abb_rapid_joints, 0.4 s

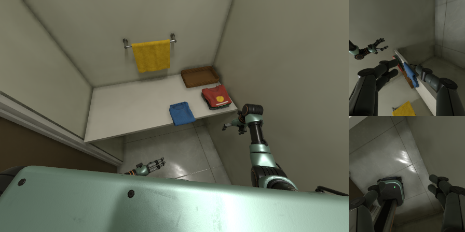R joints 15 17 80 18 -95 92, 501 -354 75, 1 2 -100, -8 -100 -2, 91, tips 0 -54 146, 12 55 147, -12 53 147. L joints -44 7 103 96 -45 -141, 262 102 68, 58 -73 -36, 16 54 -83, 36, tips 0 27 145, 12 -26 147, -12 -26 147. Torso joints 842. Base. Head 5 57. Camera 122 6 790, 54 5 -84, 9 -100 0
T_ROB_R: MoveAbsJ [15.4,17.3,80.4,17.6,-95.4,91.9], vmax, fine, tool0;
T_ROB_R: g_MoveTo 91.4;
T_ROB_R: Set_thumb [0.0,-54.4,145.8];
T_ROB_R: Set_index [11.5,54.7,147.0];
T_ROB_R: Set_middle [-11.5,53.3,146.6];
T_ROB_L: MoveAbsJ [-44.0,7.3,103.0,96.4,-45.1,-140.7], vmax, fine, tool0;
T_ROB_L: g_MoveTo 36.3;
T_ROB_L: Set_thumb [0.0,27.4,145.5];
T_ROB_L: Set_index [11.5,-26.0,146.6];
T_ROB_L: Set_middle [-11.5,-26.0,146.6];
Set_torso [841.9];
Set_base [0.0,0.0,0.0];
Set_head [5.0,57.0];

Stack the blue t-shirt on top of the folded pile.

T_ROB_R: MoveAbsJ [13.8,15.6,79.9,21.5,-89.6,77.7], vmax, fine, tool0;
T_ROB_R: g_MoveTo 65.0;
T_ROB_R: Set_thumb [0.0,-44.4,145.7];
T_ROB_R: Set_index [11.5,36.8,147.0];
T_ROB_R: Set_middle [-11.5,36.5,146.6];
T_ROB_L: MoveAbsJ [-40.6,6.2,100.1,95.0,-44.9,-137.9], vmax, fine, tool0;
T_ROB_L: g_MoveTo 55.2;
T_ROB_L: Set_thumb [0.0,36.2,145.3];
T_ROB_L: Set_index [11.5,-35.9,146.5];
T_ROB_L: Set_middle [-11.5,-35.1,146.5];
Set_base [0.1,0.2,0.0];
